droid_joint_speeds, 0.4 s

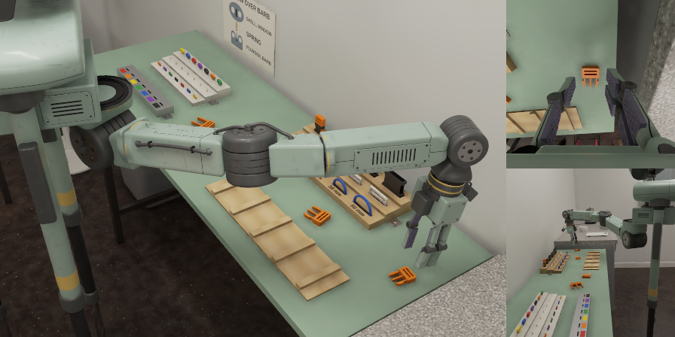R joints 52 105 -101 45 -75 102 -19, 778 -345 72, -17 -3 -98, 17 -98 0, 45. Torso joints 582. Base. Camera 259 -1083 901, 20 77 -60, 97 -25 0

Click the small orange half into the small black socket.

[0.02, -0.09, -0.03, 0.07, -0.03, -0.10, 0.04, 0.62, 0.000, -0.001, 0.002, 0.000]
